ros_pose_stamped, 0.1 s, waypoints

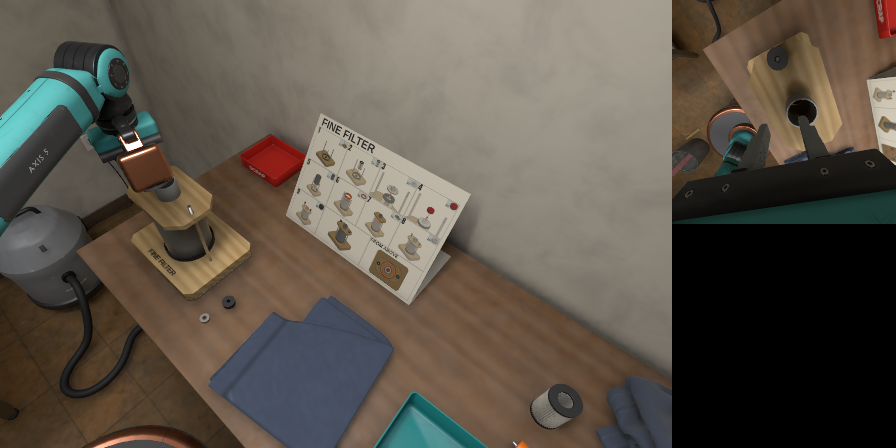R 587 201 1103, 0 -1 -100, 92 -39 0, 40. Base. Camera 281 -432 1654, 56 33 -76, 52 -85 1
pose: {position: {x: 0.5866, y: 0.2012, z: 1.1031}, orientation: {x: 0.832, y: 0.554, z: -0.004, w: 0.004}}
gripper: {position: 0.0405}
base: {forward: 0.0000, left: 0.0000, turn_left: 0.000}

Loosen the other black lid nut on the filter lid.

pose: {position: {x: 0.6260, y: 0.2688, z: 1.0978}, orientation: {x: 0.920, y: 0.391, z: -0.002, w: 0.002}}
base: {forward: 0.0000, left: -0.0002, turn_left: -0.001}
